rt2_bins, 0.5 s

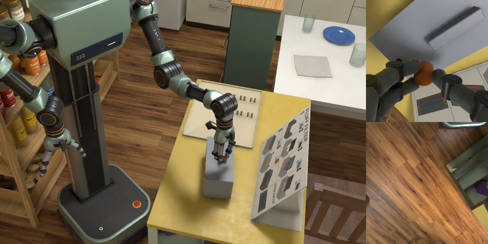R 371 -326 1142, 0 0 -100, 0 100 0, 126, tips 0 -75 146, 12 74 147, -12 74 147. L 648 187 1036, 17 -2 -99, -9 100 -4, 11, tips 0 13 145, 12 -14 146, -12 -16 146. Base. Camera 1339 -702 2288, -52 50 -70, 67 75 4

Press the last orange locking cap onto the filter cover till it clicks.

0 128 128 128 128 128 128 0 128 128 128 128 128 128 128 128 128 144 98 118 128 128 108 255 128 128 128 128 128 128 128 128 128 128 128 128
